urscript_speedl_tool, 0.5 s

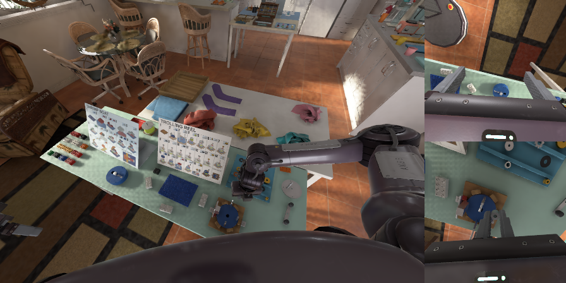R 132 675 214, 0 100 0, 100 0 5, 15. L -559 494 69, 0 100 0, -98 0 20, 110. Base. Camera 851, 0 79 61, 100 0 0

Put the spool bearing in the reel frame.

speedl(in_tool([-0.081, -0.103, 0.062, -0.01, 0.01, -0.33]), a=5) # right
rq_move(234) # right
speedl(in_tool([0.000, 0.001, 0.000, 0.00, 0.00, 0.00]), a=5) # left
rq_move(0) # left
set_base([0.000, 0.000, 0.000])
